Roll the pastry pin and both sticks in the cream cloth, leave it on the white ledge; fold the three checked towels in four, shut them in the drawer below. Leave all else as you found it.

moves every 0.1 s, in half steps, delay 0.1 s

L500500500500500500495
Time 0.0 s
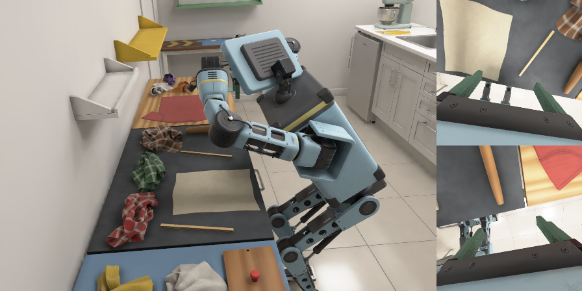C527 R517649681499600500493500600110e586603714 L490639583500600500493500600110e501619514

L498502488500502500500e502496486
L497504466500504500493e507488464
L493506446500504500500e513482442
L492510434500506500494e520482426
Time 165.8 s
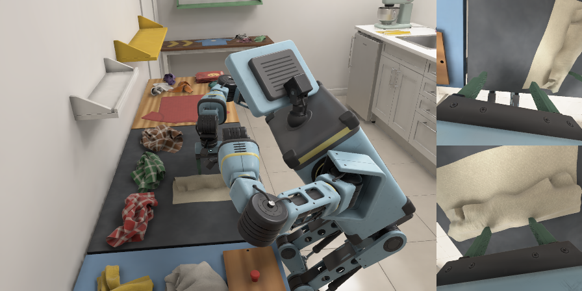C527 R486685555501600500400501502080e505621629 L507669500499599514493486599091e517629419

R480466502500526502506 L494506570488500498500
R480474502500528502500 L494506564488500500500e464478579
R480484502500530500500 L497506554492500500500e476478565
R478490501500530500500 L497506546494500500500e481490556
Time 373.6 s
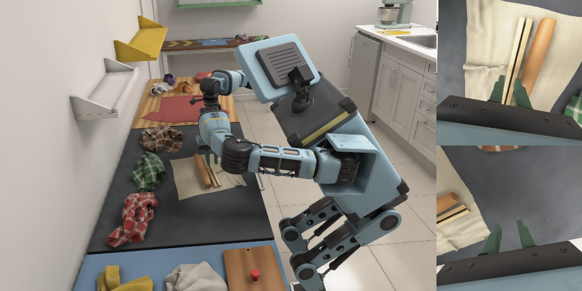C527 R487675631500600500492500600034e537630688 L488685573501600500401501483021e509635497

R511506478500494500500 L529492467500534500504
R515508472500496500500 L535494463500534500500
R517508468500496500500 L539494461500534500500
R517508466500494500500 L539496463500532500500
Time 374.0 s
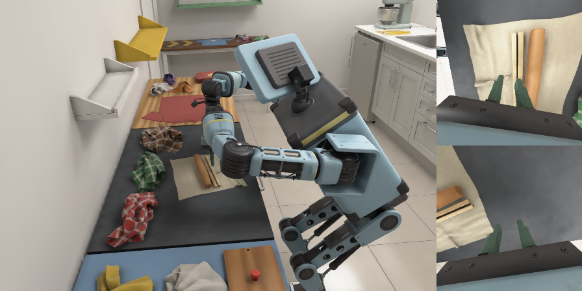C527 R490676626499600500489500599034e535630686 L494683565500600500400500509025e510634487

R515510466500494500500 L537498467500532498503
R515510470498496498500 L533498477500534498500
R515510472498496498500 L526498489500534500500
R515510472500496500500 L522500497500534500500
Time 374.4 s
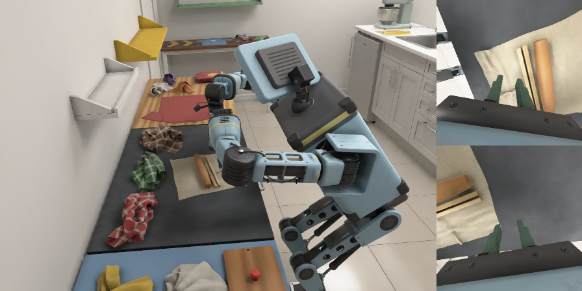C527 R493678619500600500485500599034e532630684 L502682559500600500406500535028e510635481

R515510472500496502500e488494488 L520504498500532500500
R515510470498496500500e488494488 L520504500500532500500
R517510470498496500500e488494488 L520504500498534500503
R517512470500496500500 L520506500498534500500
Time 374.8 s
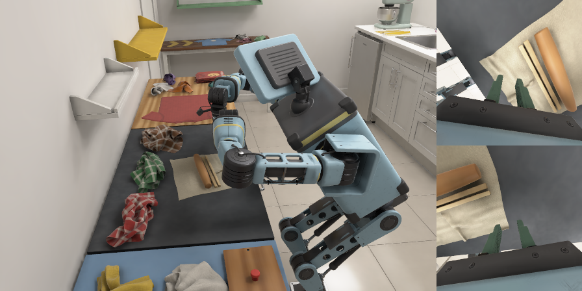C527 R497681612500600499482501598034e529629681 L506683558500600500418500557028e510636481

R517512468500496500500 L520508500500534500500
R517512468 L518506500500534500500
R517512470498496500500 L518506500500532500500
R517512472 L516506502500532500500
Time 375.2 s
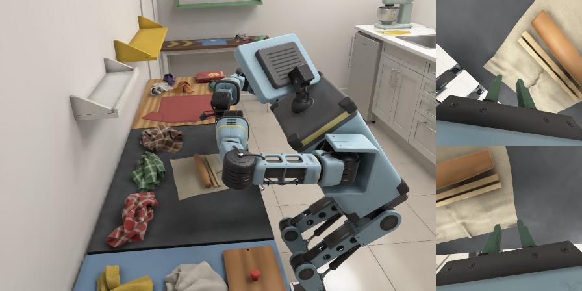C527 R500683605500600499479501598034e525629678 L511684558500600500436500577031e510637481

R515510476500496500500 L514508500500534500503
R513510478500496500500 L512508500500534500500
R510508480498496500500 L510506500500534500500
R506506484 L508504500500534500500
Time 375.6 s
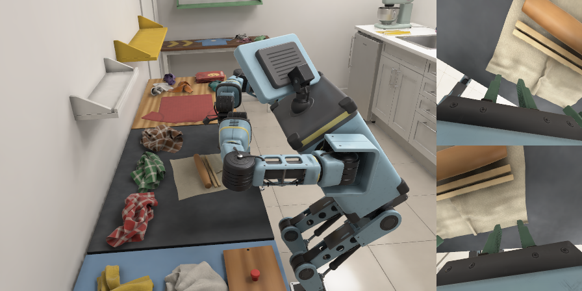C527 R504686600500600499476501597034e522629675 L514686558500600500458500591034e510639481

R504504490500498500500 L506504500500530500500e500500500
R504504494500498500500 L502502500500518500500
R502502498
hold
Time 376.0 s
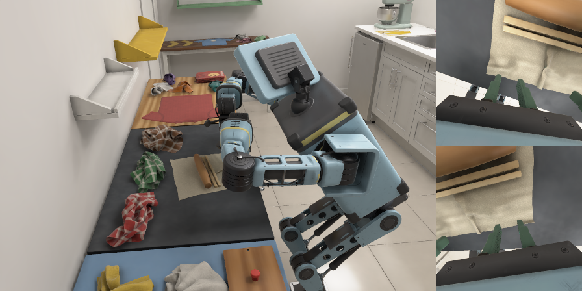C527 R505687598500600498475502597034e521629674 L515687558500600500475500597034e510639481

hold
R502508502 L502508500
R504518502 L504518502
R508524502 L504526502500500498500
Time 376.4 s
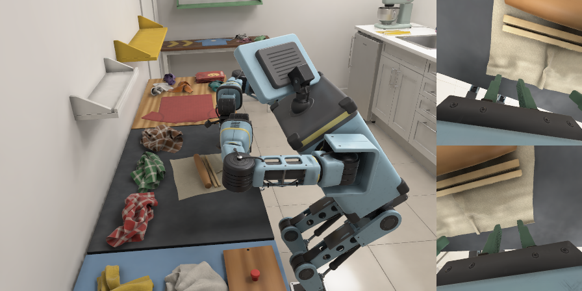C527 R505689598500600498475502597034e521630674 L515689559500600500475500597034e510640481

R508526502 L504528502
R506524502 L502524500
R504520502500500498500e500502500 L502518500
L502510500
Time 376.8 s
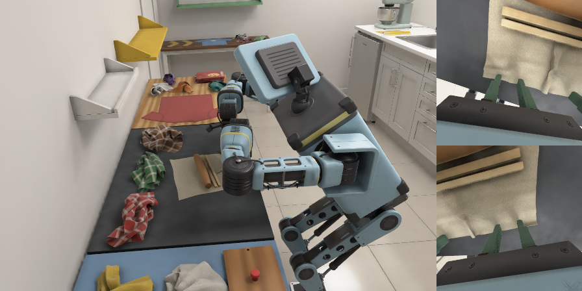C527 R506694599501600498475502597034e521632674 L516694559501600500475500597034e510643481

hold
R502500500
hold
hold
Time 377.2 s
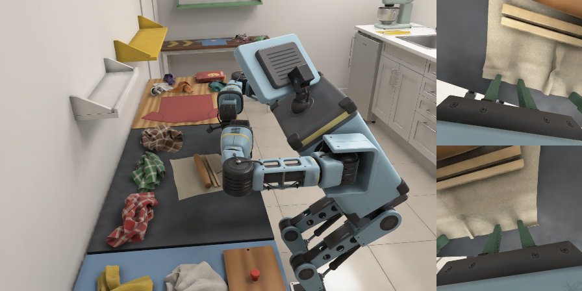C527 R507694599501600498475502597034e521632674 L516694559500600500475500597034e510644481

R500504500 L500502500
R500506500 L500506500
R500506500 L500508500
R500506500 L500506500
